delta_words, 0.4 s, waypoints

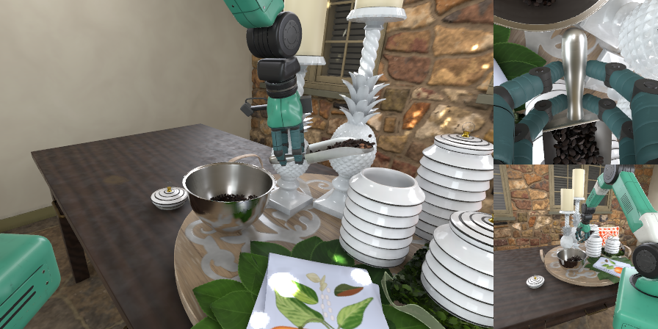R 107 209 577, 24 95 21, 21 -27 94, 15, tips 18 -16 146, 18 15 146, -18 12 146, -18 -14 146. Camera 449, 1 37 93, 100 -3 0

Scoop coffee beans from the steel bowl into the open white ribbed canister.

R right 8 near 3 tipleft 1 close 15t500523488i500464479m500470484r500534481
